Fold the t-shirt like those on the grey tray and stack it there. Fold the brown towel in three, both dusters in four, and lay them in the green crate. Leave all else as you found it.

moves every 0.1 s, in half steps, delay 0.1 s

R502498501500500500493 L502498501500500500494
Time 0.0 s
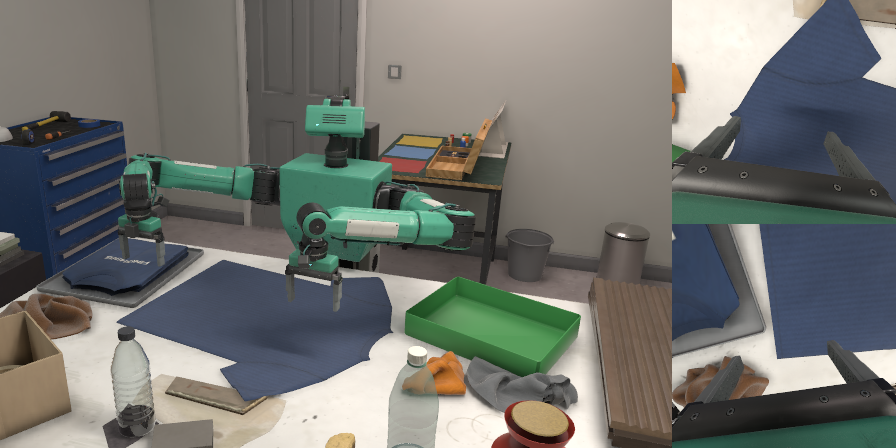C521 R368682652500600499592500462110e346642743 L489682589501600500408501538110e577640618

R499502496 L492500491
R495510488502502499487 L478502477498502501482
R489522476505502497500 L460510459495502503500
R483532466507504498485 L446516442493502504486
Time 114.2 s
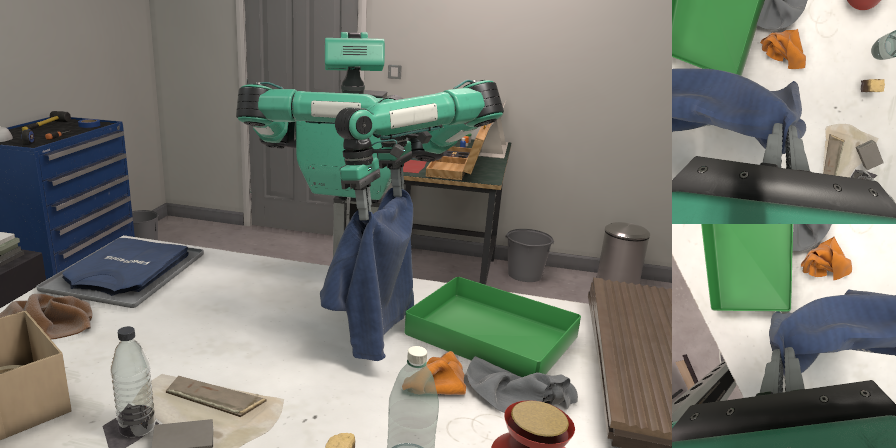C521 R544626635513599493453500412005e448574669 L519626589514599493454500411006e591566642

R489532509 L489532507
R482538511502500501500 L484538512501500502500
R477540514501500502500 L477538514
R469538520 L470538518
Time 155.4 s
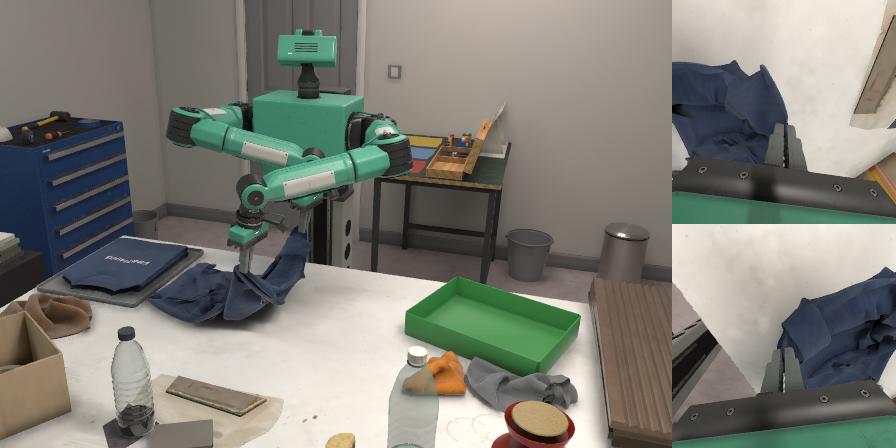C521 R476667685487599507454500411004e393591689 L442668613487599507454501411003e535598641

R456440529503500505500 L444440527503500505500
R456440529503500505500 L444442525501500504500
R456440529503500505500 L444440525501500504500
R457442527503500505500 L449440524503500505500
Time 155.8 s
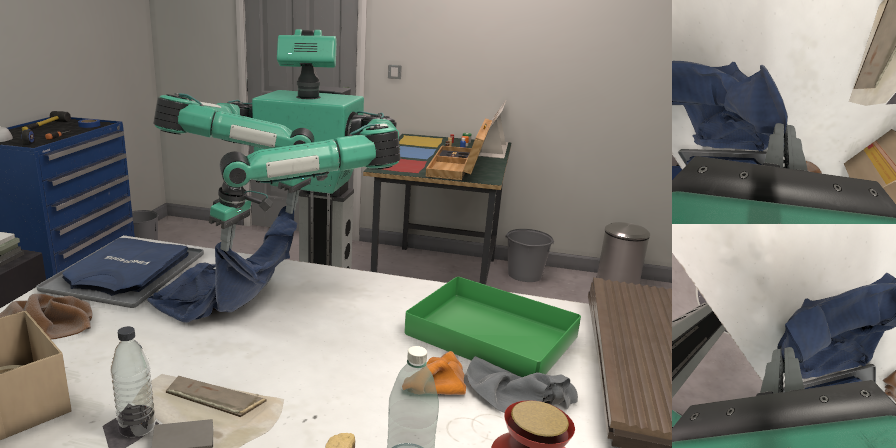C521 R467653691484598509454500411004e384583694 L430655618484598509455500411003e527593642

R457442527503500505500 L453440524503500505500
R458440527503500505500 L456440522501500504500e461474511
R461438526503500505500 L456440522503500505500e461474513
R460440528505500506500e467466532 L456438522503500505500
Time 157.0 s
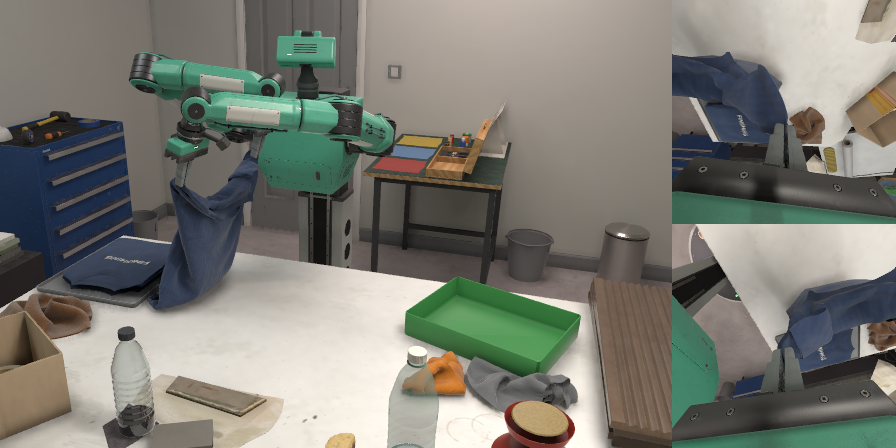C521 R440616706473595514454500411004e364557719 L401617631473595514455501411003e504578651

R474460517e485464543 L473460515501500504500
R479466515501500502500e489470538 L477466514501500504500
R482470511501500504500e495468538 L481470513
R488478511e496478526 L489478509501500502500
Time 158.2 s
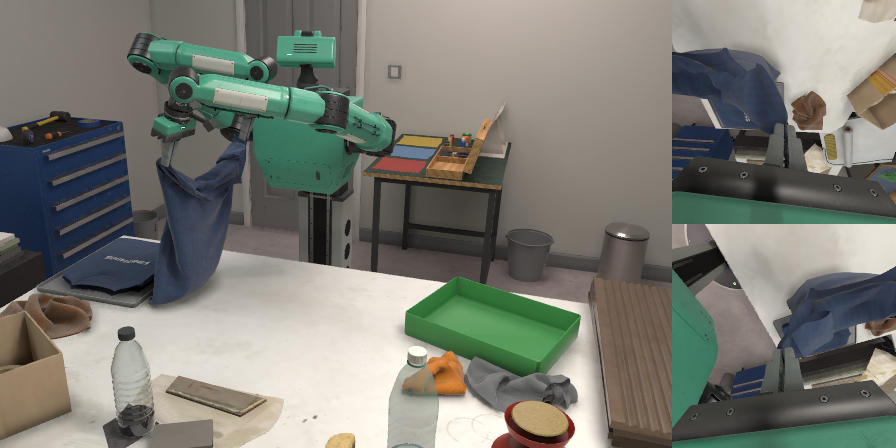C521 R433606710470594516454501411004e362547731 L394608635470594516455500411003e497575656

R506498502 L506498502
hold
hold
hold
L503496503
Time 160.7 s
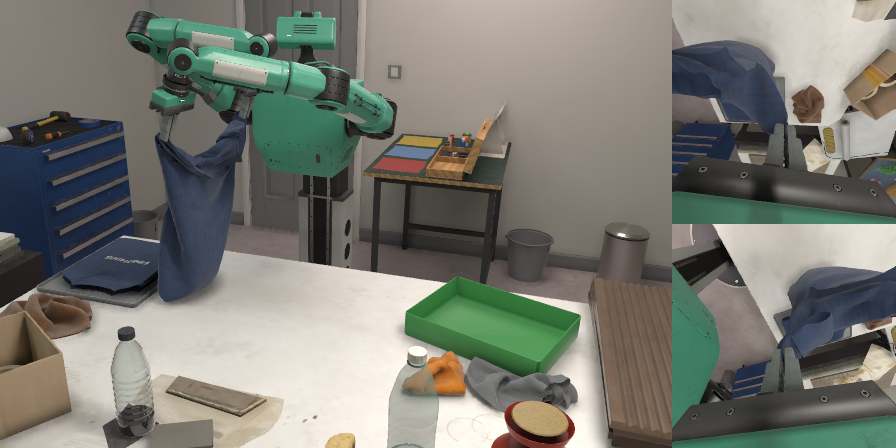C521 R433588710470594516454501411004e362530731 L394589635470594516455500411003e497557656

R504458501e499464498 L503458503e494464500
R503460503e499464498 L503460503e494464500
R503462503e499464496 L501460502e494464500
R503458503e499464496 L501458502e494464500
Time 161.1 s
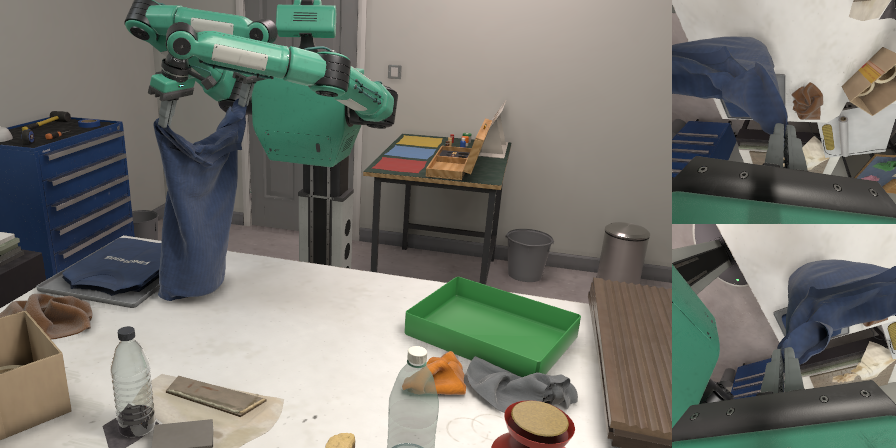C521 R433579710470594516454500411004e362521731 L394581635470594516455500411003e497548656

R503456503e499462498 L504456501e494462500
R501458502e499462498 L504458501e496462501
R502458501e499462498 L503458503e496464501
R504456501e499462498 L503456503e494464500
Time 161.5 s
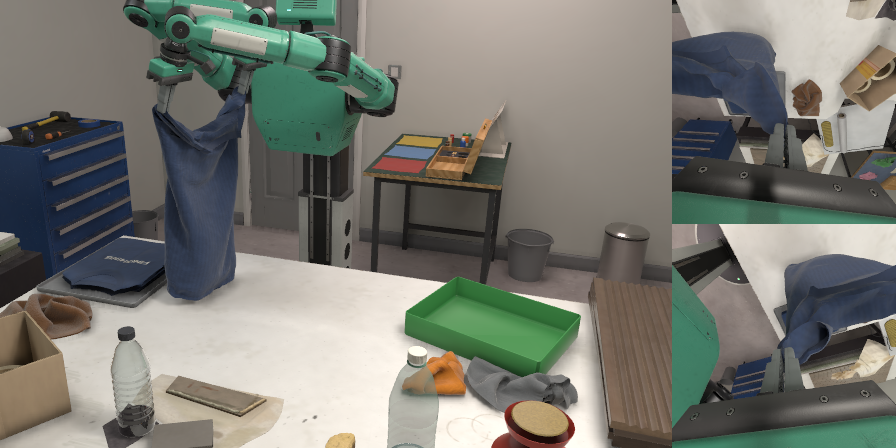C521 R433570710470594516454501411004e362512731 L394571634470594516455500411003e497539656

R503458503e499464498 L503456503e493464502
R503460503e499466496 L503460503e494466500
R503458503e499464498 L503458503e494464500
R503460503e499464498 L504458501e494464500
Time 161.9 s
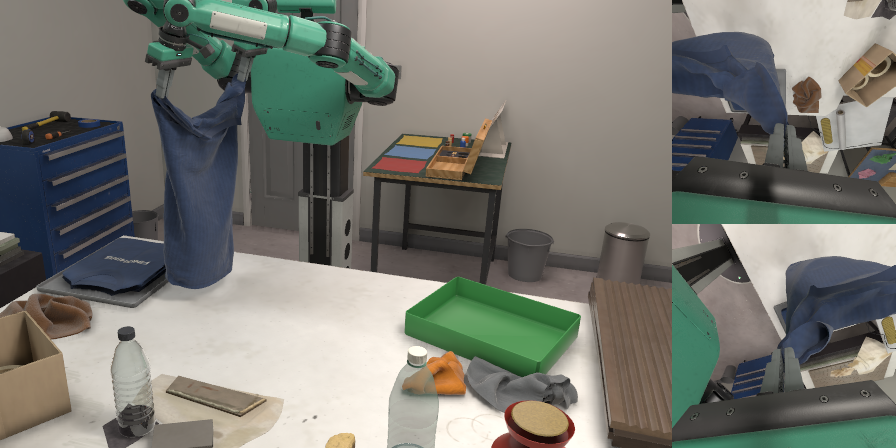C521 R433561710470594516454501411004e362503731 L394562635470594516455500411003e497530656

R503460503e499464498 L504458501e494464500
R501458502e499464498 L503458503e494464500
R502458501e499464498 L503458503e494464500
R504460501e499466496 L503460503e494464500
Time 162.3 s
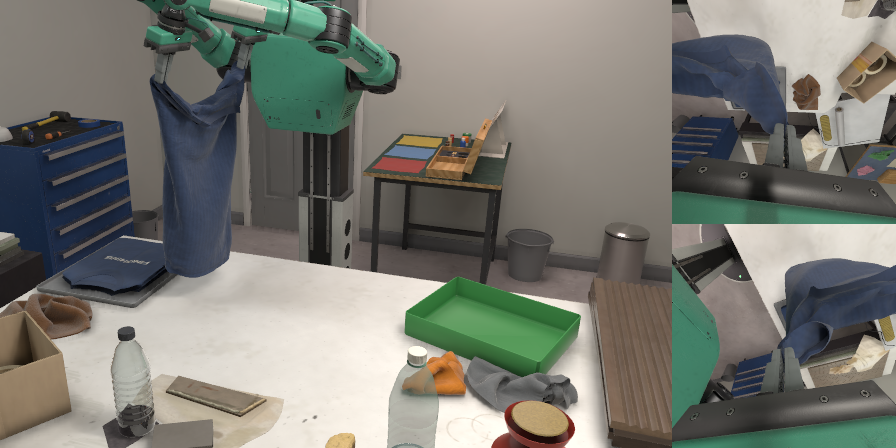C521 R433552710470594516454501411004e362494731 L394553634470594516455500411003e497521656

R503464503e500466494 L503464503e494466500
R503472503e498468493 L503472503e497472497
R503484503e498482493 L503484503e496484499
L504492501
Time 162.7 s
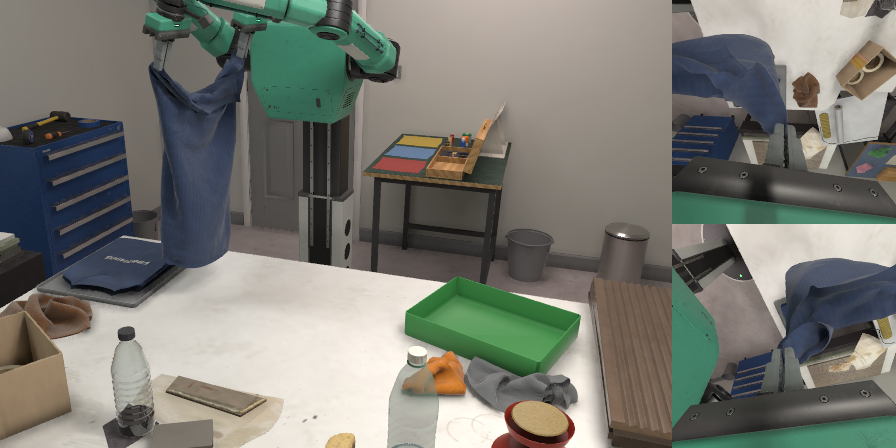C521 R433547710470594516454500411004e362487731 L394548635470594516455500411003e498515655

hold
hold
L503496505
hold
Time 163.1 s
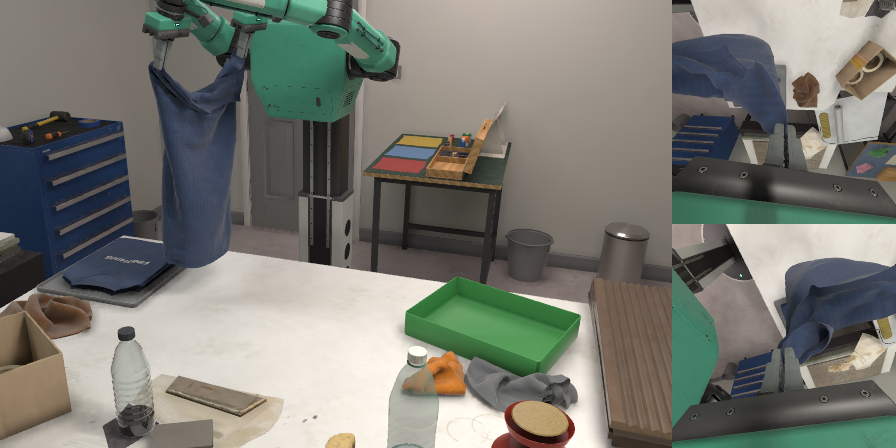C521 R433547710470594516454501411004e362487731 L394548634470594516455500411003e498515655

hold
hold
hold
hold
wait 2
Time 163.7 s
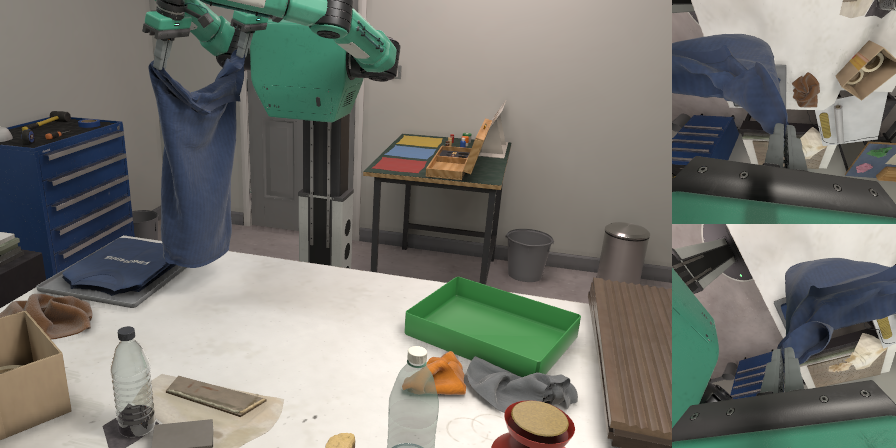C521 R433547710470594516454501411004e362487731 L394548635470594516455500411003e498514655

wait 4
B500500499
B500500489
B501500472
B501500456
B501500449
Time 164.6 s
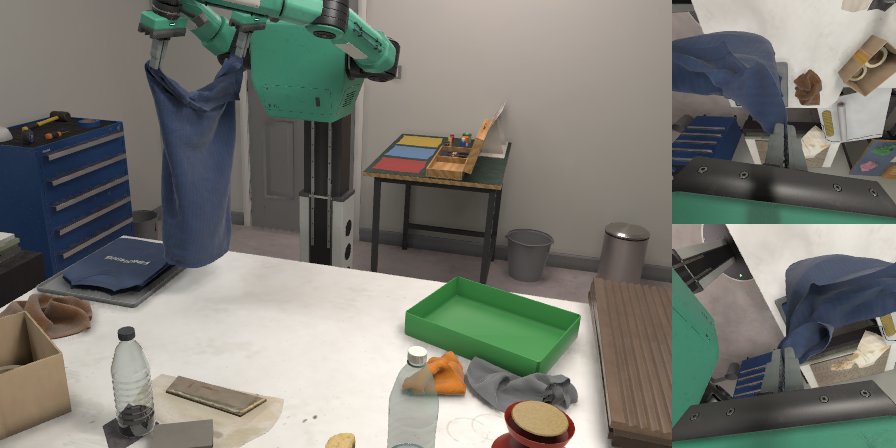C521 R430546712471594518449500414004e359487740 L387548639471594518450500414003e488514654

B501500451
B501500462
B501500481
hold
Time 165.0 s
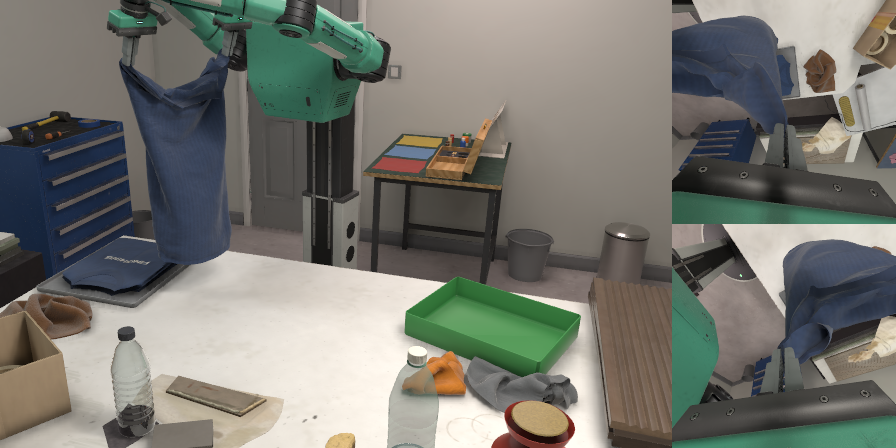C521 R420547721474594521438501422004e355487754 L367548654474594521439501421003e474514654

hold
hold
hold
hold
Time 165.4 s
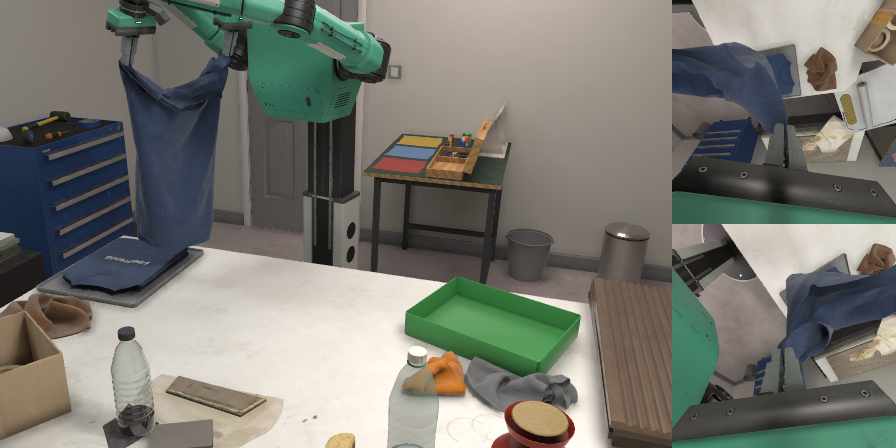C521 R422547719473594522438501421004e355487753 L369548652473594521439500421003e474514654

hold
hold
hold
hold
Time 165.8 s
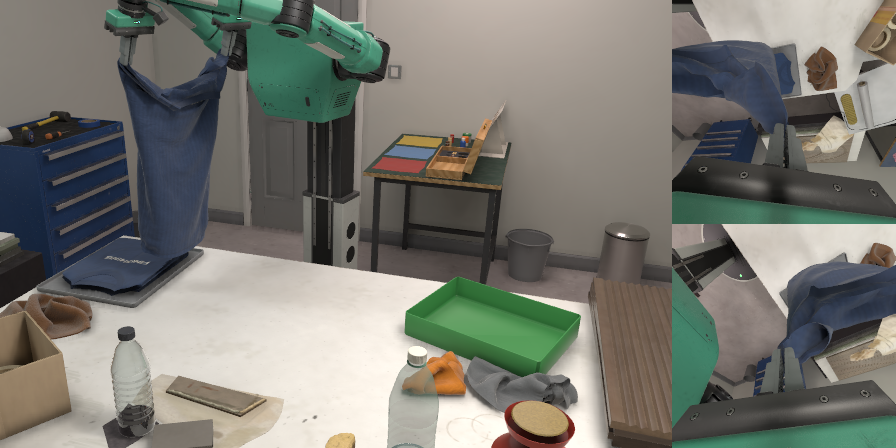C521 R420547720474594521438500422004e355487754 L368548653474594521439500421003e474514654

hold
R501498504 L504498501
R498498508500498500500 L500498500500498500500
R495498511 L498498499
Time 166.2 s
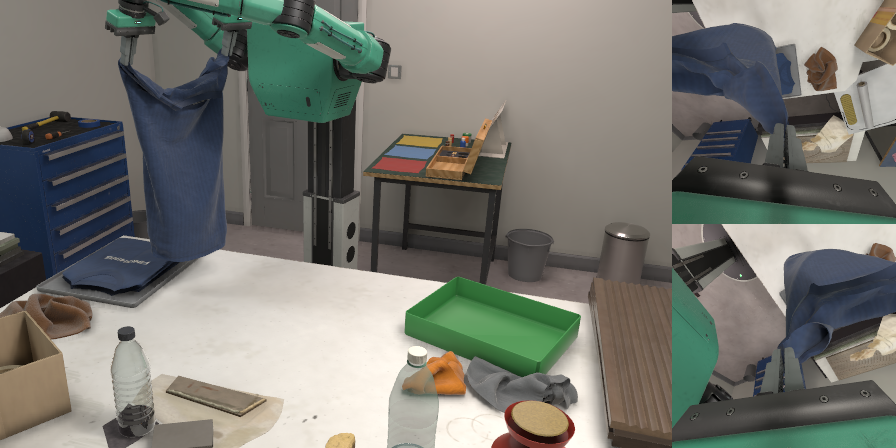C521 R421547720473594521438501421004e354487754 L369548653473594521439500421003e474514654

R492498512499496498500 L496498499498496499500
R490498514499496498500 L495498494499496498500
R487498515499496498500 L496496493499496498500
R487498515499494498500 L494498492496494499500
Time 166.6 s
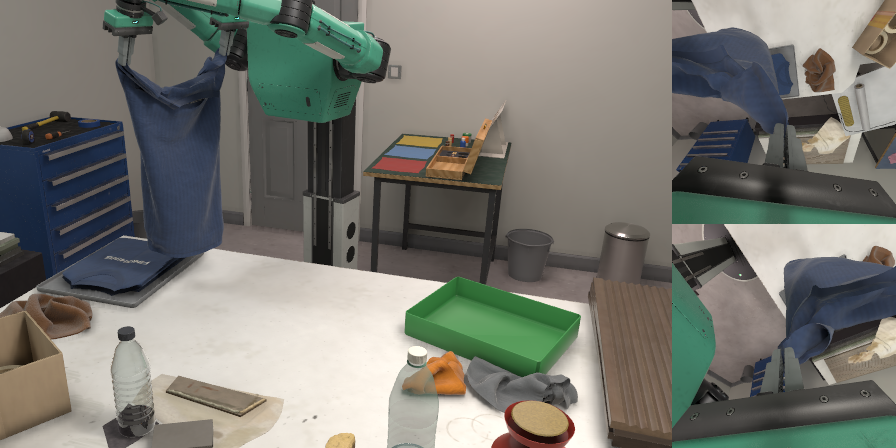C521 R418547723474595520441501420004e351489757 L367548651474595520441501419003e471514656

R487498517499494498500 L494496492496494499500
R487498517498494499500 L497496491499494498500
R487498517498494499500 L497498491499494498500
R487498517499494498500 L494498492499494498500
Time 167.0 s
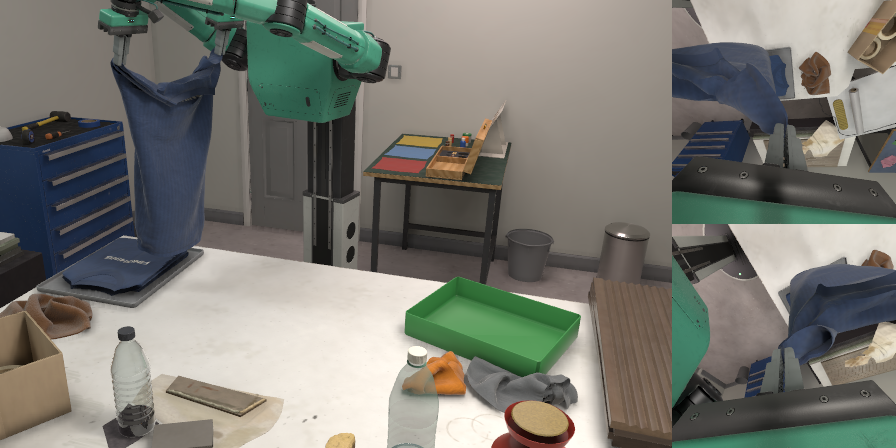C521 R414547726475595517445500417004e346491762 L365547649475595517445501416003e468514659

R487498517499492498500 L495496490498492499500
R487498517499494498500 L494498492496494499500
R489498517499494498500 L496498493496494499500
R489496516499494498500e484510525 L498496493499494498500
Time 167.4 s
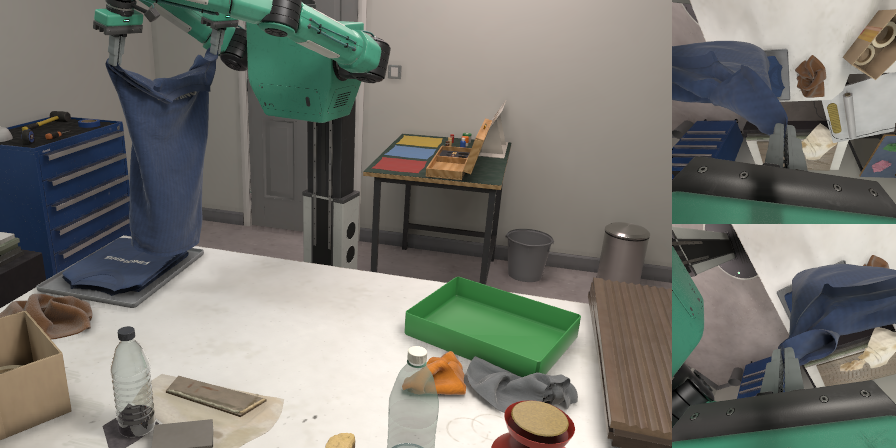C521 R410547729476596515449501414004e342494767 L363548647476596514449500414003e465514661

R492496512 L498496493
R493498510500496500500 L500498494498496499500
R495498509500496500500 L501498496498496499500
R498498508498498499500 L501498496
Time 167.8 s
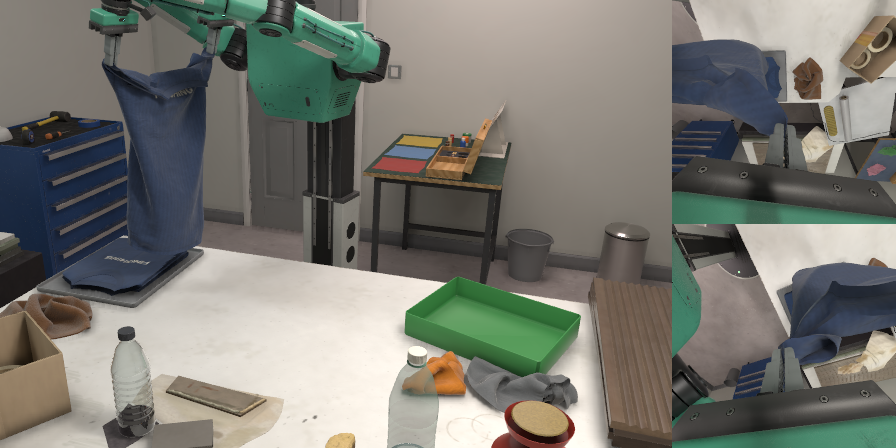C521 R407547732477596513452501412004e340496771 L361547645477597512452500412003e462515664

R500498506498498499500 L503498497500498500500
hold
hold
L506498502
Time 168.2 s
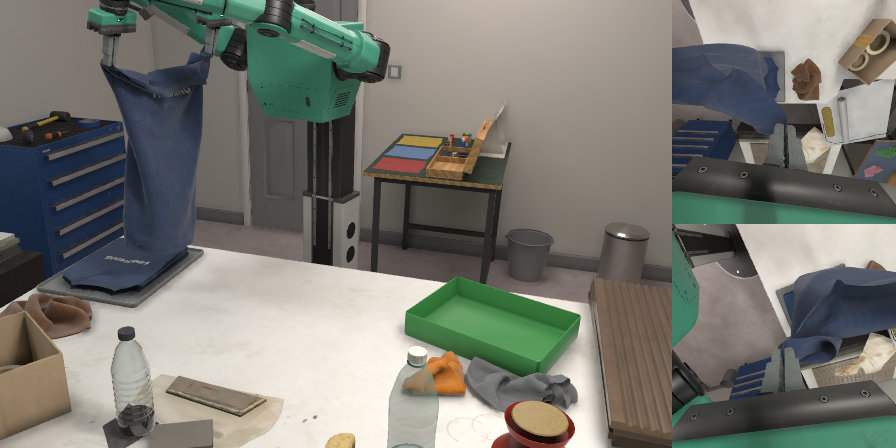C521 R406546733477597512453500412004e339496773 L360547645477597512453500412003e461515665

hold
hold
hold
hold
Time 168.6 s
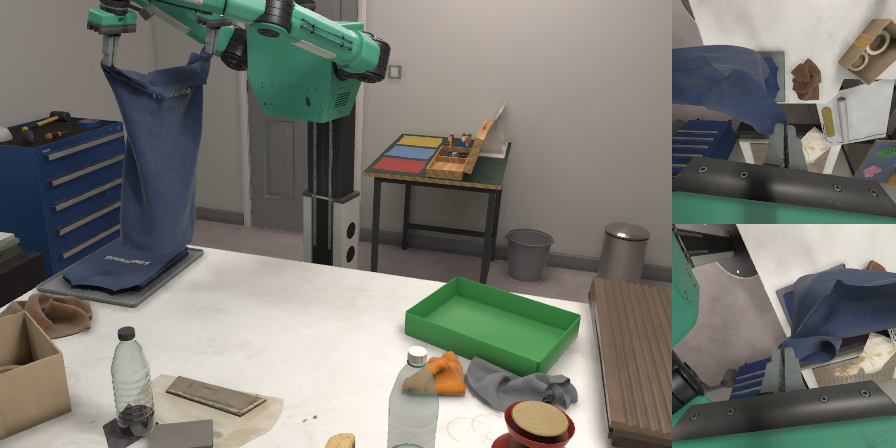C521 R406546732477597512453500412004e339496773 L361547644477597512453500412003e461515665

hold
hold
hold
hold
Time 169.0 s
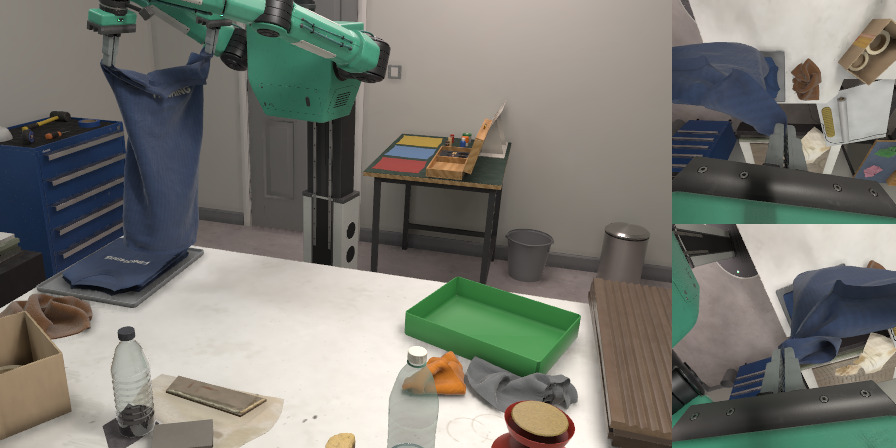C521 R406546732477597512453500412004e339496773 L360547645477597512453500412003e461515665

hold
hold
hold
hold
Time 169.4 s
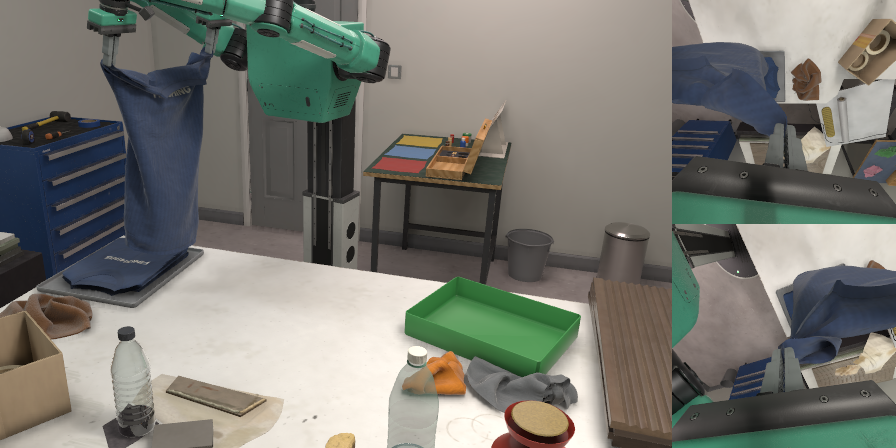C521 R406546732477597512453500412004e339496773 L360547645477597512453500412003e461515665

hold
hold
hold
hold
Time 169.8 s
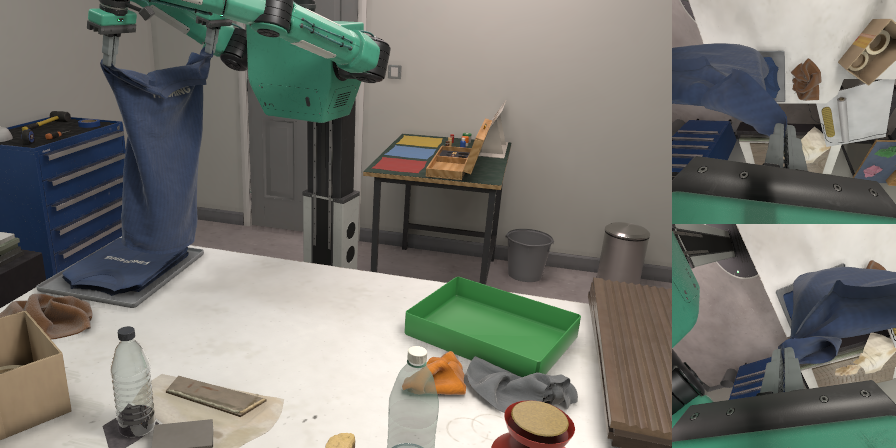C521 R406546732477597512453500412004e339496773 L360547645477597512453500412003e461515665

hold
R508506500 L509506498
R513514500501500498500 L512514495
R520524498 L517524491498500499500
R525534495 L522534488
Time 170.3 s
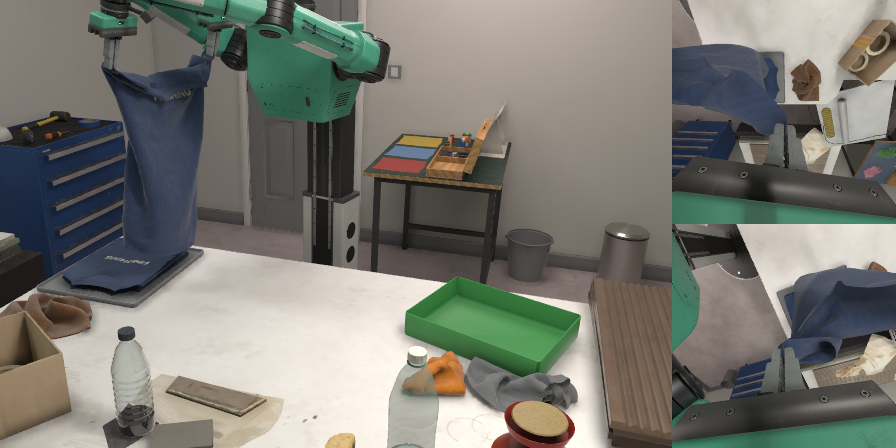C521 R408550732478597512453501412004e339497770 L362551643477597511453500412003e463516662

R530540492498500499500 L527540485501500498500
R534544489499500498500e511506464 L531544480501500498500
R539548487499500498500 L537548480499500498500
R544550484 L541550481
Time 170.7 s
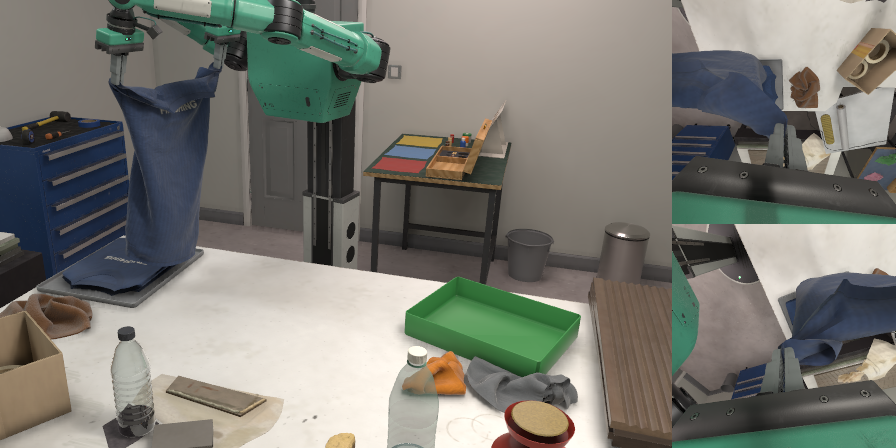C521 R415560729479597512453501412004e342497761 L368561639479597511453500412003e470520655

R548550481499500498500 L544550478498498499500
R548552479499500498500 L547550475
R548550479 L547550475499500498500
R551550478499500498500e536512436 L549550475
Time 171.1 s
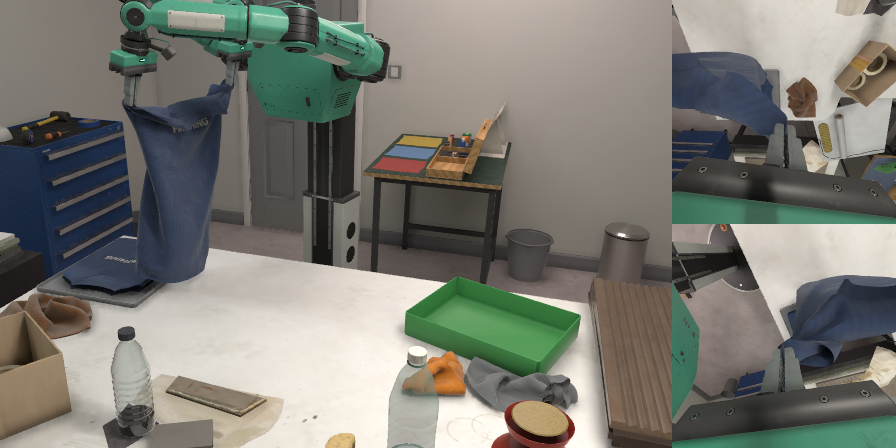C521 R424572725480597511453501412004e349500747 L377573633480598510453500411003e480524647

R551550476 L549548475
R551548476 L549548475498500499500
R551548478499500498500 L551548476499500498500
R549548477497500497500 L551548476
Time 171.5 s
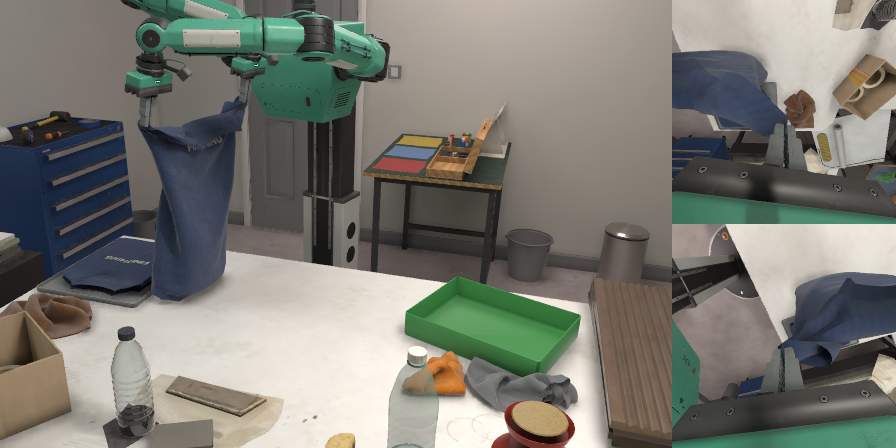C521 R435583719482598511453501412004e359503732 L388584627482598509453500412003e490529641

R549550477 L547548475499500498500e532518484
R549550477 L547548475
R549550477499500498500 L547550475
R549550477 L547552476499500498500
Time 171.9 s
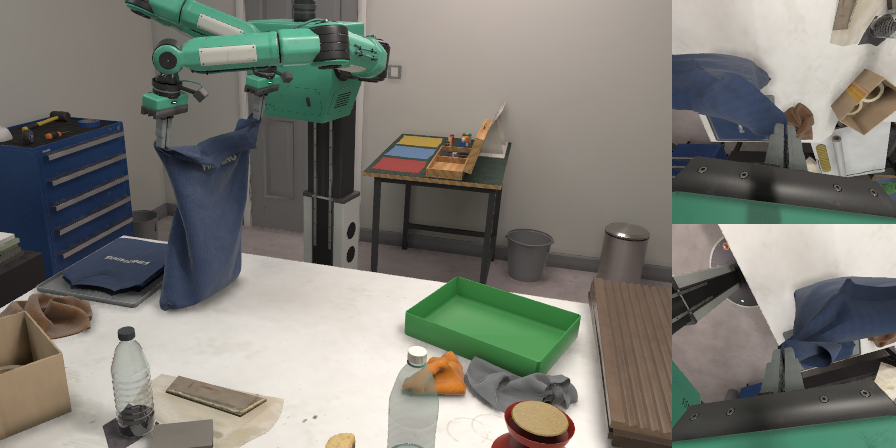C521 R447596712483598510453501412004e369510720 L399598621483598509453500412003e499533637

R546552478499500498500e544530459 L547552476
R546552478499500498500 L545550474
R546550478497500497500 L545550476498500499500
R546550478 L545550476
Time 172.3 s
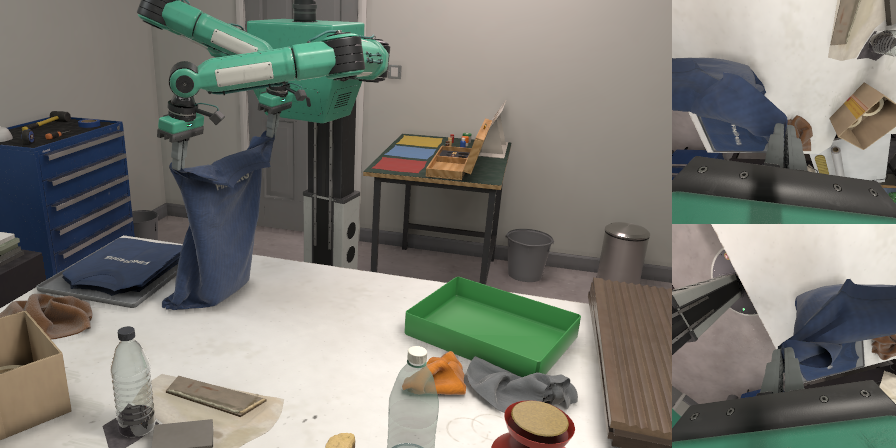C521 R456607707485598509453501412004e380516711 L408608615484598508453500412003e507539634

R546552478 L545550476499500498500
R546552478499500498500 L547550476
R546550478 L545550476499500498500
R544548478499500498500 L544548478
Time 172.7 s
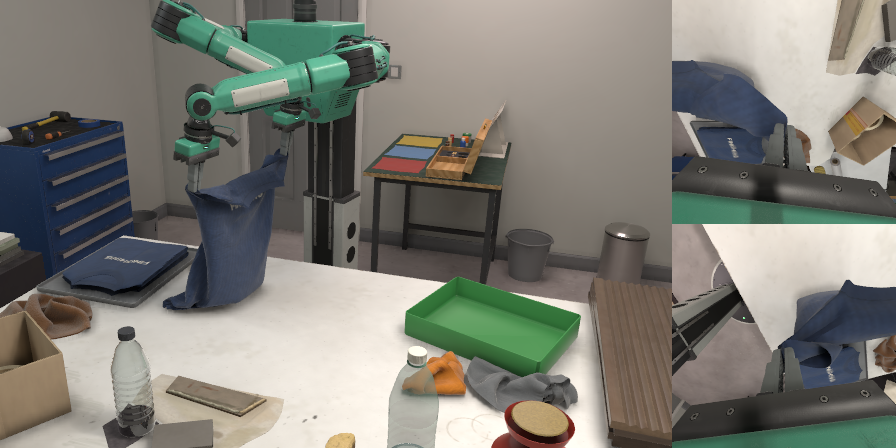C521 R467619701486599508453501412004e391525703 L419620609486599508453500412003e514544632

R542548479499500498500 L542546479
R541544483 L539544480498498499500
R536540484 L535540481
R532536484499500498500 L532536484499500498500e509514498
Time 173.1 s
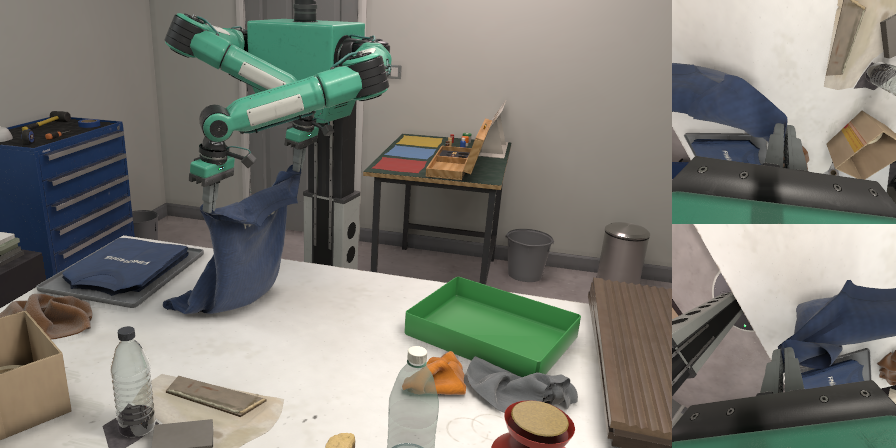C521 R476629696487599508453501412004e400534699 L428630604486599507454500411003e520550631

R529532488e517540491 L527530485
R522526490e509552492 L522524488
R516518494498500499500e504548495 L517518493498500499500
R513512498e499538498 L511512497
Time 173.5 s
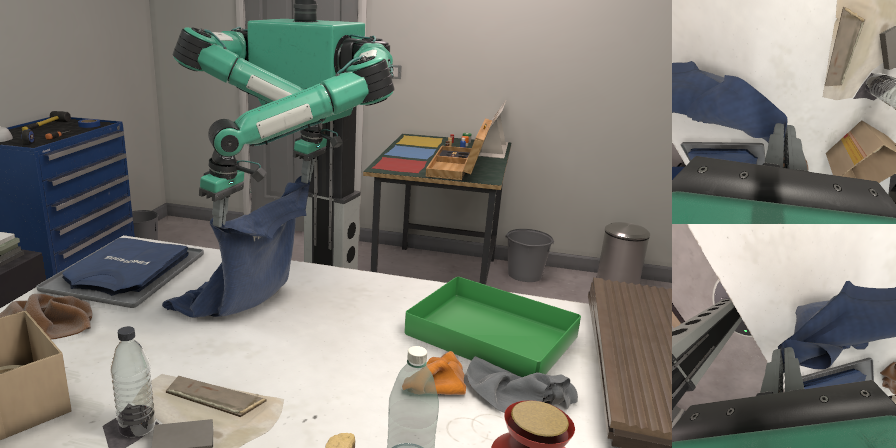C521 R482636693488599507453501412004e403543697 L433637600487599507453500412003e522551631

R506506500e498526499 L506504502
Re494512500
hold
hold
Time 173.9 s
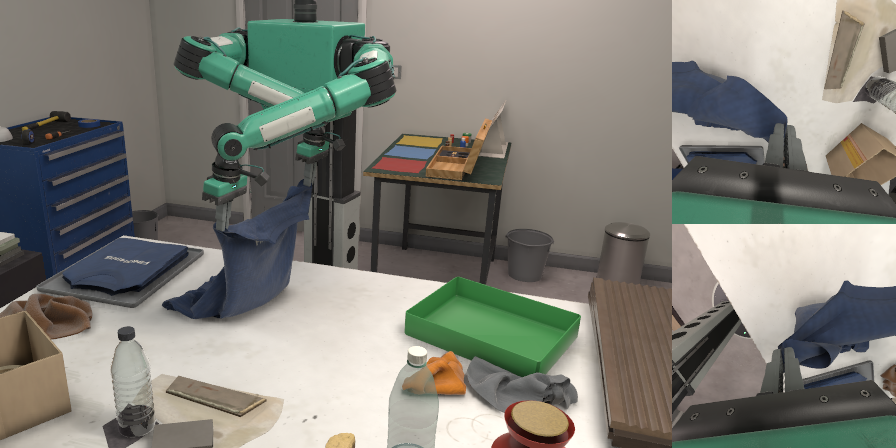C521 R482636693488599507453500412004e403546697 L434637600487599507453500412003e522551631

hold
L499496502
R498498506 L498496501
R496498507 L495494503
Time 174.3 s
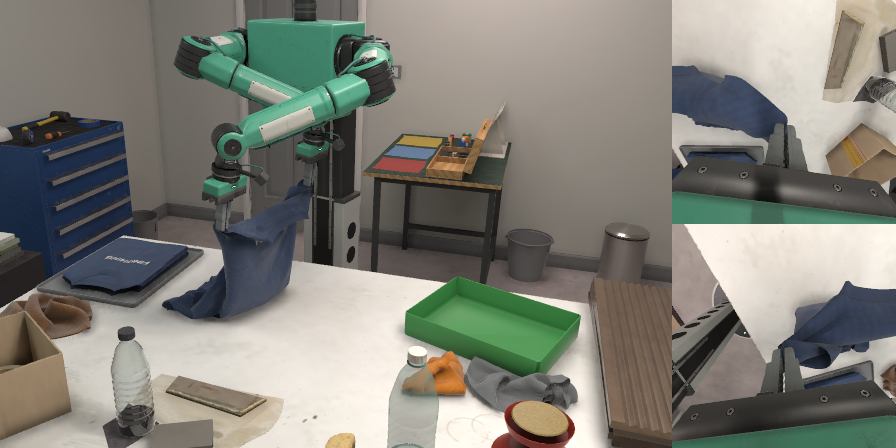C521 R482636693488599507453500412004e403546697 L434638600487599507453500412003e522552631

R494496505 L494496505
L496496505
R499498504
hold
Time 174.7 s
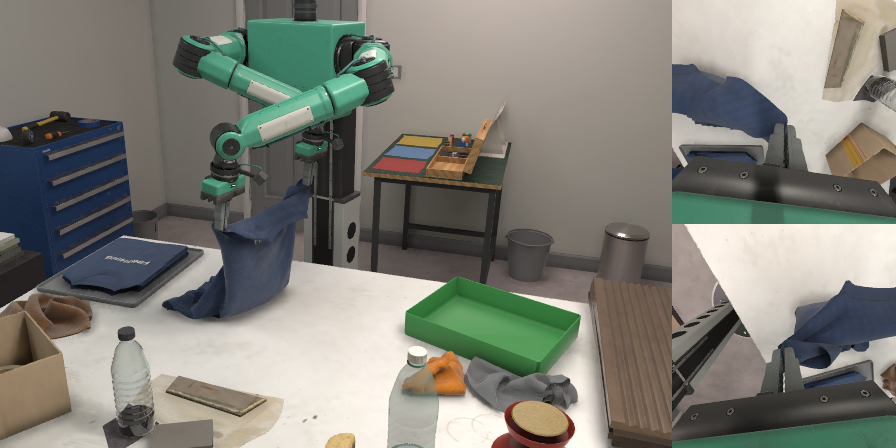C521 R482636693488599507453500412004e403546697 L433637600487599507453500412003e522551631

hold
hold
hold
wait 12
Re498502499 Le496512499
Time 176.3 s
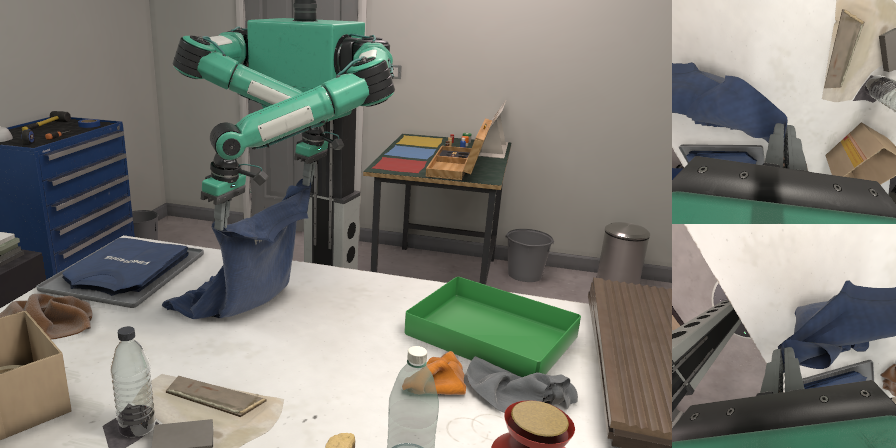C521 R482636693488599507453500412004e403546697 L433637600487599507453500412003e522551631

Re496502501 L499496504e496514499
Le496508499
R499496504
Le496512499
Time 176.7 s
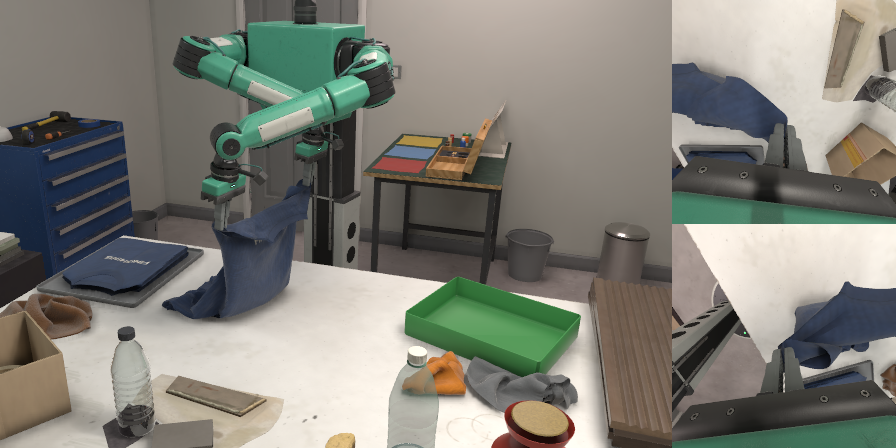C521 R482636693488599507453500412004e402547698 L433637600487599507453500412003e522553631

R499496504e496510501 Le496516499
Re493514502 Le498520499
Re493514502 L499496502e498520499
Re493516502 Le499522502
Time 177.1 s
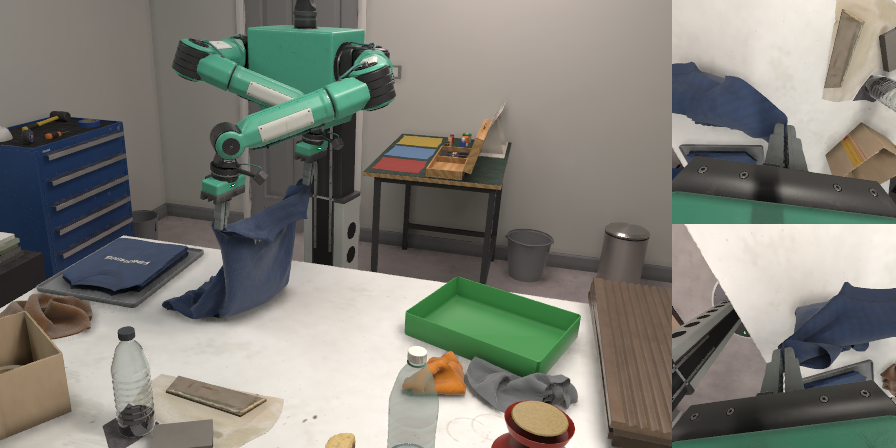C521 R482636693488599507453500412004e401549698 L433637600487599507453500412003e523556631

Re493516504 Le498520499
Re491518503 L501498504e498522501
R499496502e491518503 Le499522502
Re493520504 Le498524501
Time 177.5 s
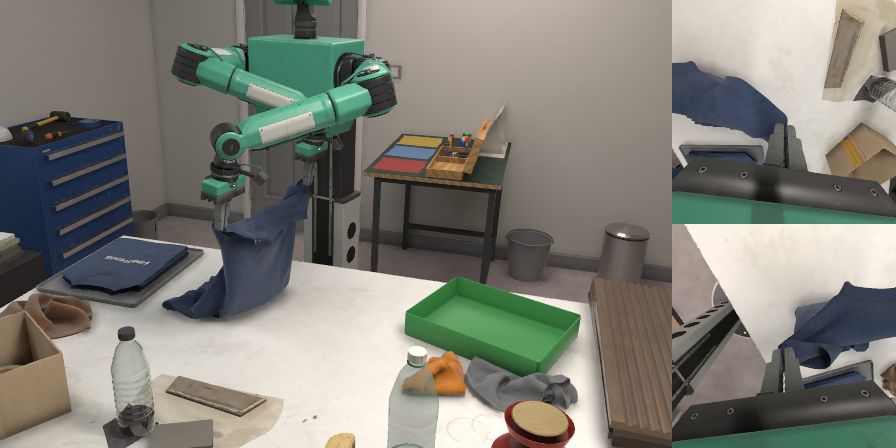C521 R482636693488599507453500412004e400552699 L433637600487599506453500412003e524560631

Re493522504 Le498526501
Re493522504 Le498524501
Re493520504 L499496504e498524501
Re493520504 Le498524501
